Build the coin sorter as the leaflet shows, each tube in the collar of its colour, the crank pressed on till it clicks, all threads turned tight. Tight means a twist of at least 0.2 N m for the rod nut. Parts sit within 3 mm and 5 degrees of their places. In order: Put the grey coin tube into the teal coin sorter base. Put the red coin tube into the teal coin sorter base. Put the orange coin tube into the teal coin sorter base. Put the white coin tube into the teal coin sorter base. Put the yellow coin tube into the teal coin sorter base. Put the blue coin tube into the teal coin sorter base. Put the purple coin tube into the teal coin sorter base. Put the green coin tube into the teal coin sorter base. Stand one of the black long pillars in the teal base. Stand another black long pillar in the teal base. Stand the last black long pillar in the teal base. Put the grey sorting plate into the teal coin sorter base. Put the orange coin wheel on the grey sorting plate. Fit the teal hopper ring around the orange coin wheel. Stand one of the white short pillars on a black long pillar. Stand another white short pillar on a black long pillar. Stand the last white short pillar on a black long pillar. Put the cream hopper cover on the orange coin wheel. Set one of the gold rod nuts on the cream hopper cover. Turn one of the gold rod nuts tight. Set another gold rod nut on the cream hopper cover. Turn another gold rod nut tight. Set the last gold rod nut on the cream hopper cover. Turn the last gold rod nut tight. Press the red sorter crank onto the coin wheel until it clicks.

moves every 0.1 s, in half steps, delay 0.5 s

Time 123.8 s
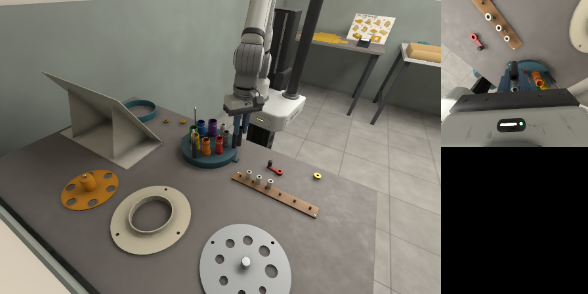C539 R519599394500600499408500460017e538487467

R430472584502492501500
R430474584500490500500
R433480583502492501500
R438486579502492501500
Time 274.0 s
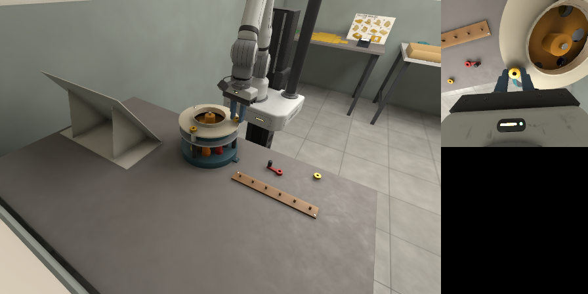C539 R520603417499600499429500570026e539482484

R500502500500598500500
R500502500500598500500
R500502500498598499500
R499502502500598500500
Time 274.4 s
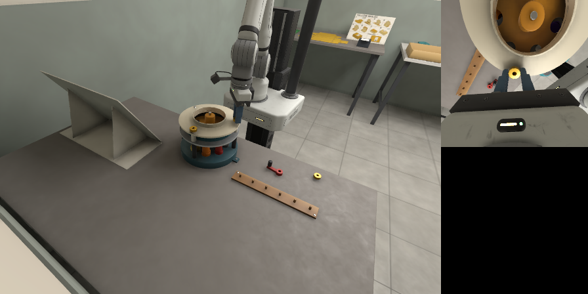C539 R520603417499600499492500600026e539482483

R499502502500598500500
R497502501500598500500
R497502501500598500500
R499502502500582500500
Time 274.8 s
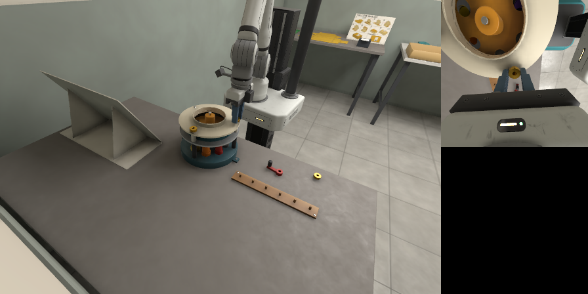C539 R520604416500600499559501581026e539482483

R499502502500546500500
hold
hold
R500500500500500500500
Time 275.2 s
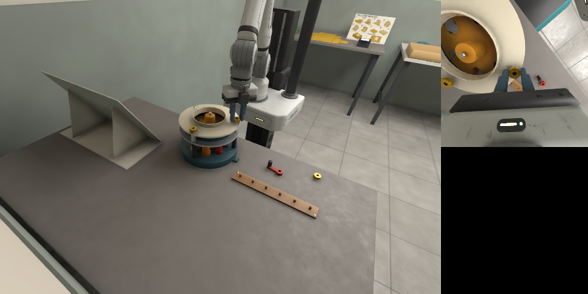C539 R520604416500600499597500523026e539482483

hold
hold
hold
R500500500500492500510
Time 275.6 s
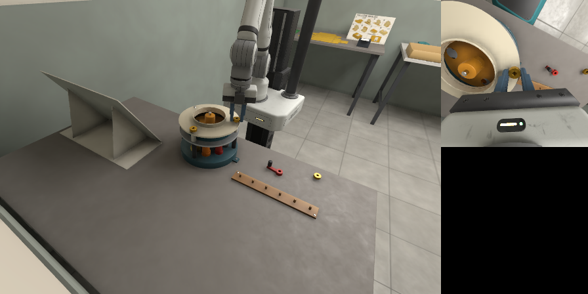C539 R520604416500600499600500493026e539482483

R499500502500454500508
R499502502500410500500
R499500502500388500500
R500500500500386500500
R502498501500386500500
R502498501500384500500
R500500500500384500500
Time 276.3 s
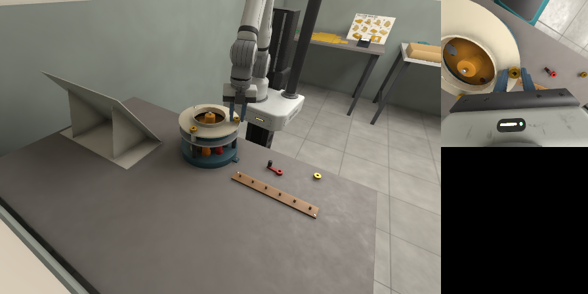C539 R520604416500600499600500506033e539482483

R500500500500384500500
R500500500502386501500
R500500500502386501500
R500500500500384500500
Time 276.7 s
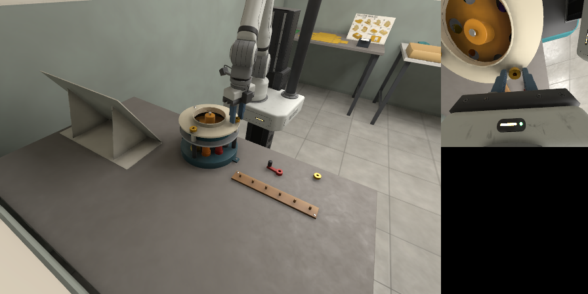C539 R520604417500600499564501577034e539482483

R500500500500384500500
R499498502500386500500
R500500500500386500500
R500500500500384500500
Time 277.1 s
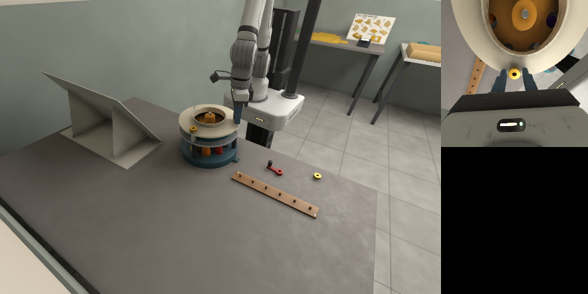C539 R520604417500600499486501599034e539482483

R500500500502384501500
R500498500502384501500
R500500500500386500500
R500500500500386500500
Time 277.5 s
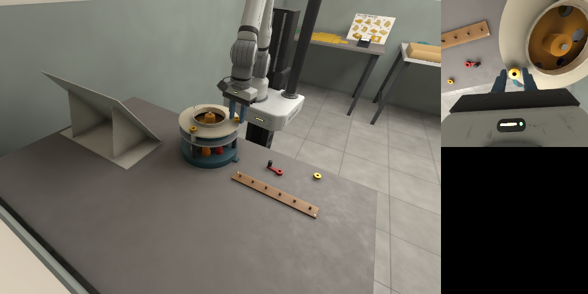C539 R520604417500600499423500564034e539482483

R500500500500384500500
R500500500500384500500
R500500500500386500500
R500500500502386501500
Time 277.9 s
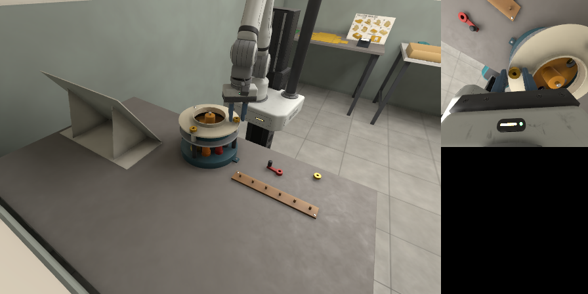C539 R520604417500600499403499476034e539482483

R500500500502384501500
R500500500500384500500
R500498500500384500500
R500498500500386500500
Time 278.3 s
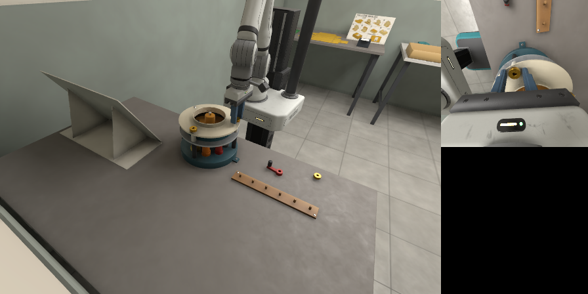C539 R520604417500600499453499412034e539482483

R500500500500400500466
R499500502500478500500
R499500502500562500500
R500500500498606499500
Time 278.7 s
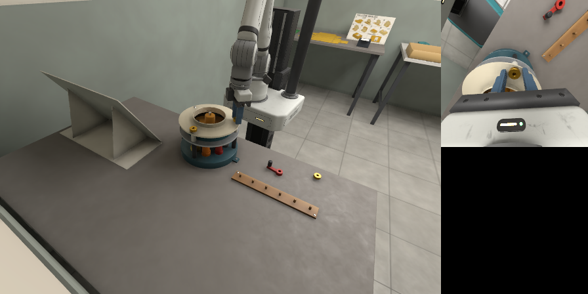C539 R520604417500600500534500406034e539482483

R499500502498616499500
R499500502500616500500
R499500502500616500500
R499500502500616500500
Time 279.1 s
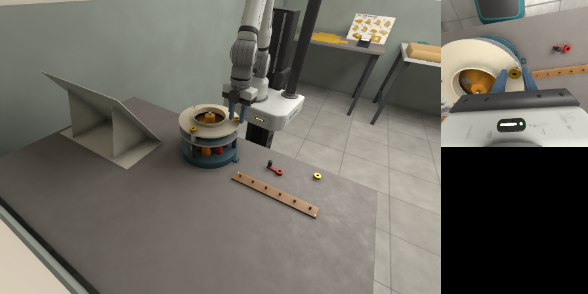C539 R520604417500600499579500439030e539482483

R499500502500616500500
R499500502500616500500
R499500502500616500500
R499500502500616500500
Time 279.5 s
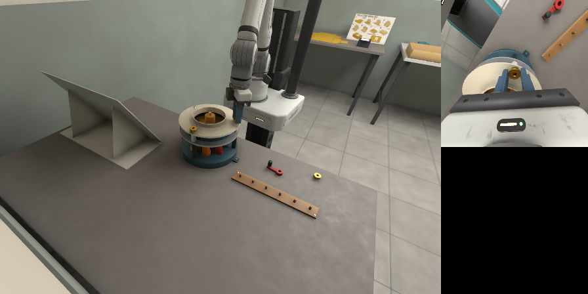C539 R520604417500600499513499401026e539482483

R499500502500616500500
R499500502500616500500
R499500502500616500500
R499500502500616500500
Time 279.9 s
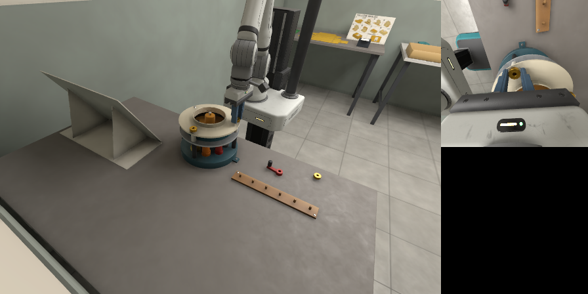C539 R520604416500600499435499424026e539482483

R499500502500616500500
R499500502500616500500
R499500502500616500500
R499500502499616502500
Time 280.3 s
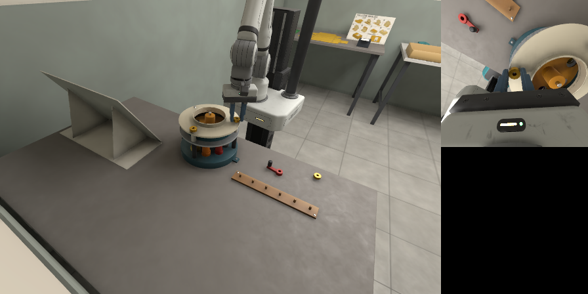C539 R520604416500600499400500498026e539482483

R499500502499616502500
R499500502500614500500
R500500500498614499500
R500500500498616499500
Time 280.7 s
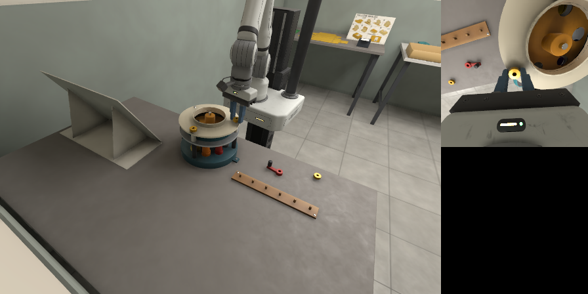C539 R520604416500600499431500573026e539482483

R500500500500616500500
R500500500499616502500
R500500500499616502500
R500500500500616500500
